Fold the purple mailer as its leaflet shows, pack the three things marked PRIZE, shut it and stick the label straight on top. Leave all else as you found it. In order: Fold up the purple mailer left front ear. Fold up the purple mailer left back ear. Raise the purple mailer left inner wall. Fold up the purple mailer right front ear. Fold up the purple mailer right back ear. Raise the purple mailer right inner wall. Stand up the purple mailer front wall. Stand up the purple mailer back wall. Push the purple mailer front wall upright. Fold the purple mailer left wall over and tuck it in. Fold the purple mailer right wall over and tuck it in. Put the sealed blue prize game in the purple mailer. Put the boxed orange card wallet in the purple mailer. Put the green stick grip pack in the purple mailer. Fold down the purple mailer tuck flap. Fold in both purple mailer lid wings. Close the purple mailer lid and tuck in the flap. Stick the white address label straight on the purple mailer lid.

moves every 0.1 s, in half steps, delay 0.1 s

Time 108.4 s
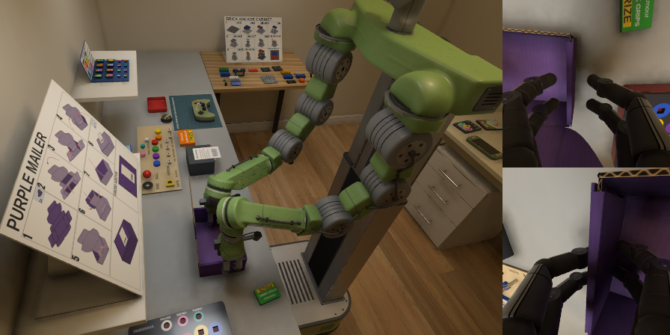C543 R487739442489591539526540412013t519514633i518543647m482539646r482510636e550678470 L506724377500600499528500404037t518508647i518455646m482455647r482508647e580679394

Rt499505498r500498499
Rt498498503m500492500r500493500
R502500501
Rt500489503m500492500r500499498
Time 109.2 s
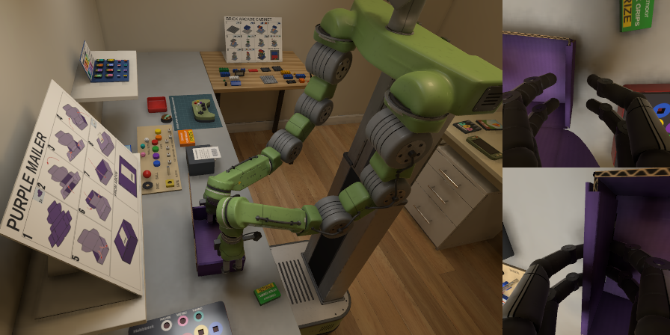C543 R487739442489591539525541412020t519501641i518536647m482532646r482504635e550677470 L506724377500600500528500404037t518508647i518455646m482455647r482508647e580679394

R505498504t500508496m500489498
hold
hold
hold
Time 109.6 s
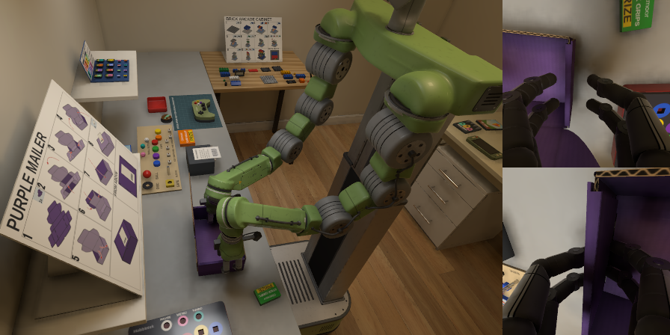C543 R488739442489591539525541412013t519507636i518537648m482532646r482505634e550678471 L506724377500600500528500404037t518508647i518455646m482455647r482508647e580679394

Rt500485509i500510500m500513500r500492506
Rt500475512i500515499m500515500r500488507
Rt500479509i500515499m500516500r500487507
Rt500496502i500505499r500492505
Rt500505499i500497500m500501500r500499503
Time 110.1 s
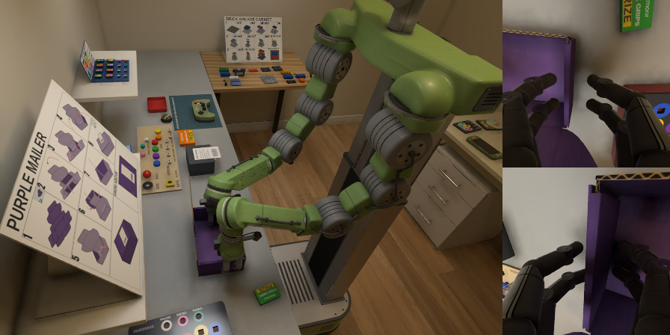C543 R487739442489591540525541412047t519486647i518549647m482545646r482495640e550678471 L506724376500600500528500404037t518508647i518455646m482455647r482508647e580679394

Rt500506499i500494500m500497500r500502502
Rr500501502
Rm500497501r500499503
hold
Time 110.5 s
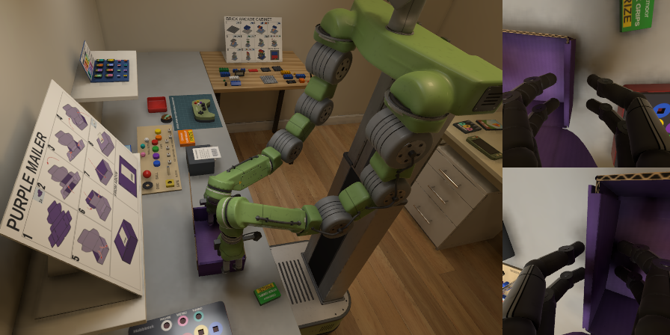C543 R488739442489591540525541412038t519491647i518545647m482546646r482493644e550678470 L506724377500600500528500404037t518508647i518455646m482455647r482508647e580679394

hold
R507490498487508497500 L504486498499502504500
R509478495474514494500 L505472497498504509500
R508466499468512491500 L507468498497506510500
R506458505465506492500 L507468498495506512500
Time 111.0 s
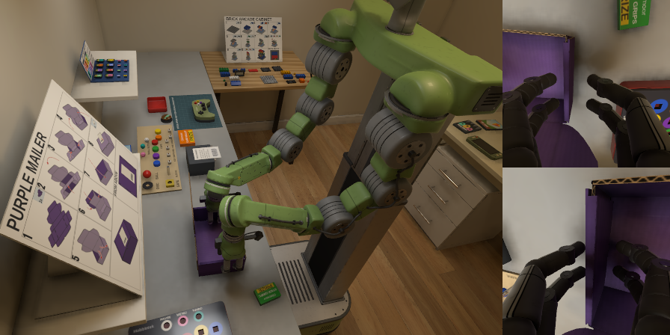C543 R488737441493595531522532408037t519492646i518545647m482544647r482492646e551678473 L506721376497600499526500403037t518508647i518455646m482455647r482508647e581678394

R502454510465502492500 L507470498495506512500
R499452517470502493500 L507470498498506512500
R493460533478502495500 L505470497498504512500
R491470545487500497500 L504472495498504509500
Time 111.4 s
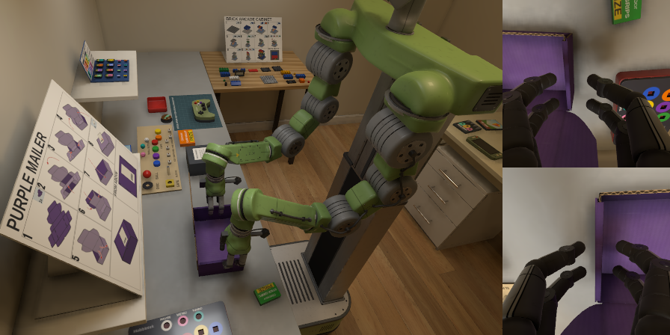C543 R489727442499600506520506402037t519492646i518545647m482544647r482492646e553678480 L507714375488599497522500402037t518508647i518455646m482455647r482508647e585678395

R494484532 L504482498498504506500
hold
R502500501
L500500500
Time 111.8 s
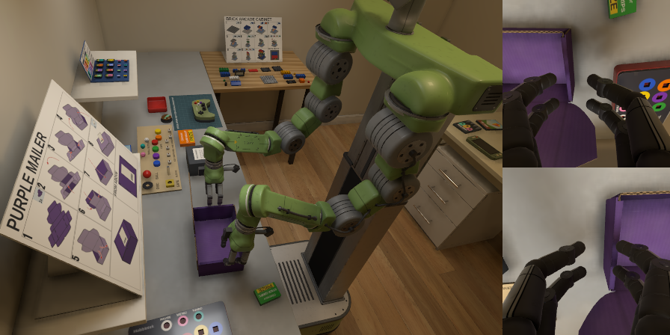C543 R488724448500600500520500402037t519492646i518545647m482544647r482492646e554678483 L508710375483598496519499402037t518508647i518455646m482455647r482508647e588678395

hold
hold
R502508501
R499516502499498502500
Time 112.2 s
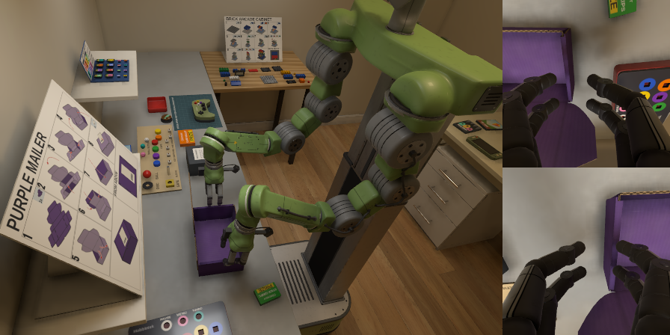C543 R488724448500600501520501402037t519492646i518545647m482544647r482492646e554678483 L508711375483598496519499402037t518508647i518455646m482455647r482508647e587678395

R499520502
R502522501
R503528503m500501500
R502534504m500502501
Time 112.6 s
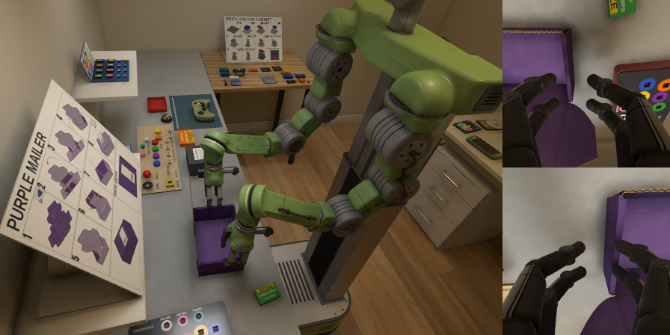C543 R487727448499600499521499402037t519492646i518545647m482544646r482492646e555679483 L508710375483598496519499402037t518508647i518455646m482455647r482508647e587678395

R502532504i500499500
R502528507i500499500m500500502
R502512507m500498503
R503494505i500498501m500495503
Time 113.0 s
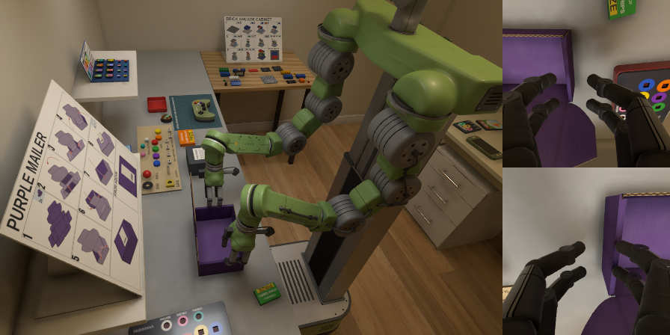C543 R487728448499600496521496402037t519492646i518545646m482544645r482492646e555680484 L508710375482598496519499402037t518508647i518455646m482455647r482508647e587678395

R509472502507500504500m500494503
R516448500504500511500i500499501m500495502
R531424500499502520500m500502500
R538418501497502526500i500501500m500504499
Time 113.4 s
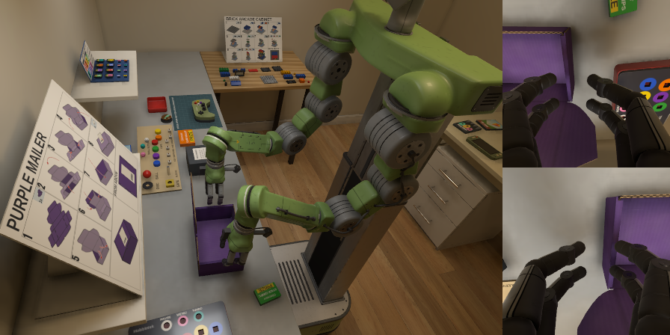C543 R488722448496600499521499402036t519492646i518543647m482539648r482492646e557679484 L507711374483598496519499402037t518508647i518455646m482455647r482508647e587678395

R526446501497500519500m500504498
Rm500503499
hold
hold
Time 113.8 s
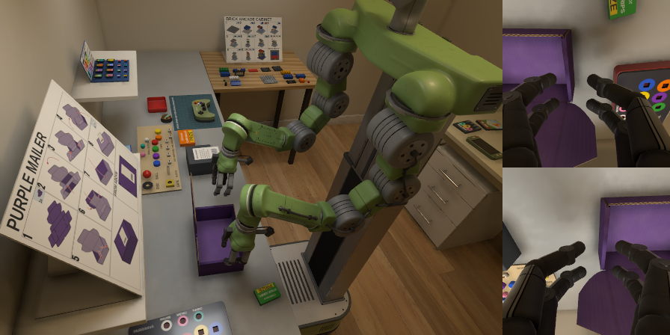C543 R493710448482598497520500402037t519492646i518544647m482543647r482492646e564678487 L508710375483598496519499402037t518508647i518455646m482455647r482508647e587678395

hold
hold
R503488547498498506500 L530480520498494512500
R499480591497496510500 L553464534496490520500
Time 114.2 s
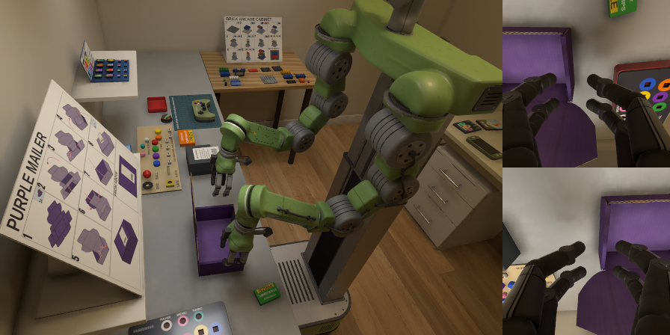C543 R492710448483599497520500402037t519492646i518544647m482544647r482492646e564678487 L507711375483598496519499402037t518508647i518455646m482455647r482508647e587678395

R501476608497494513500 L541472526496494515500
R500478602497496513500 L515490510
R495488561499498507500 L500500500
R495498519
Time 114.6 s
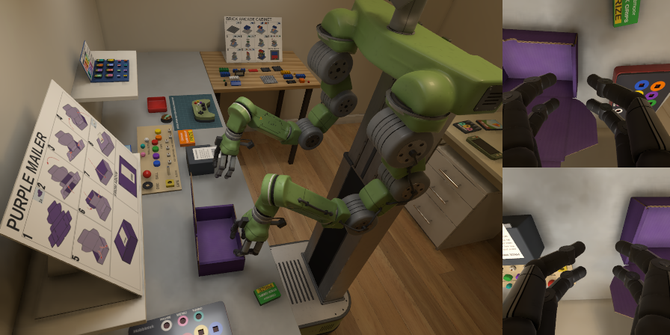C543 R492705469474596493524499403037t519492646i518544647m482544647r482492646e574679494 L515705379473596493524499403037t518508647i518455646m482455647r482508647e598680398

R497502500502500501500 L497502497
hold
hold
R504498501
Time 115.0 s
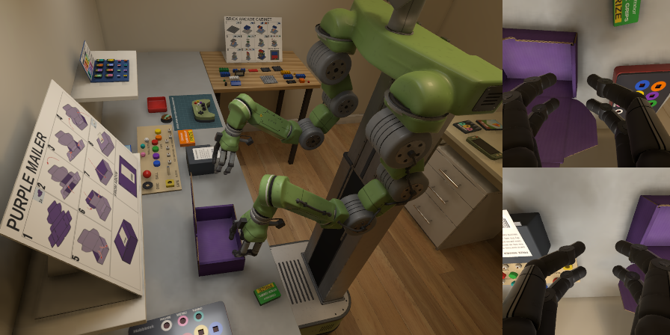C543 R491706471473596493524500403037t519492646i518544647m482544647r482492646e575679494 L514706379474596493524499403037t518508647i518455646m482455647r482508647e598680398

hold
L502498501
L503498500
hold
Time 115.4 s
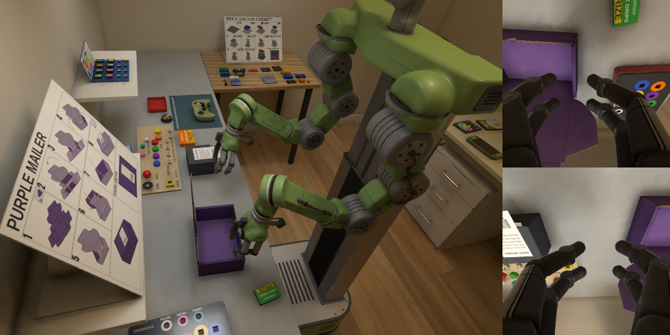C543 R492705471473596493524500403037t519492646i518544647m482544647r482492646e575679494 L514705379474596493524499403037t518508647i518455646m482455647r482508647e598680398

hold
hold
B500497499
B500490495
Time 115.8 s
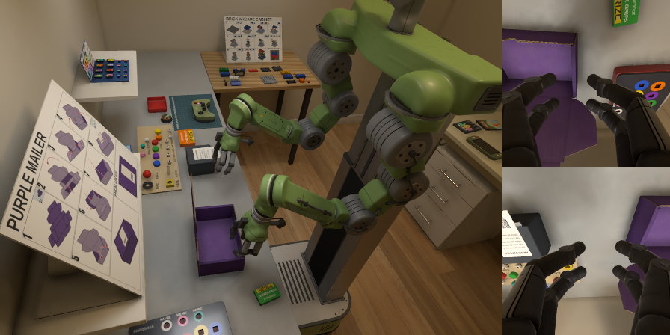C543 R492705471473596493524500403037t519492646i518544647m482544647r482492646e575679494 L514705379474596493524499403037t518508647i518455646m482455647r482508647e598680398

B500479489
R499500507 B500467483
B500457478
B500450475
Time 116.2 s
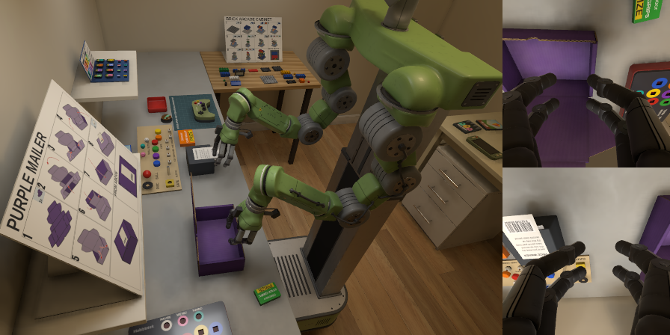C543 R490705485473596495520500402037t519492646i518544647m482544647r482492646e574679503 L509706392473596494520500402037t518508647i518455646m482455647r482508647e595680406

B499445472
B499442470
B499442470
B499443471
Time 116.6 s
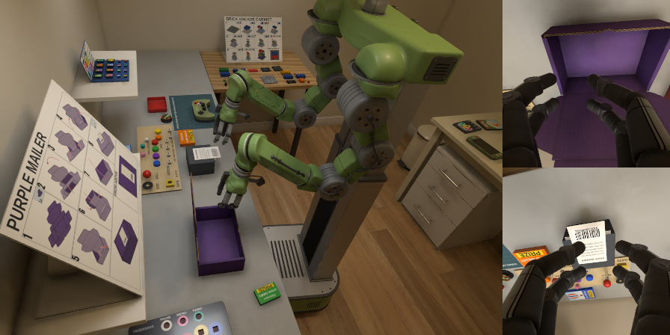C543 R488705521473596497512500401037t519492646i518544647m482544647r482492646e574679529 L499705426473596496511499401037t518508647i518455646m482455647r482508647e586680431

B499446472
B499451475
B499459479
B500469484
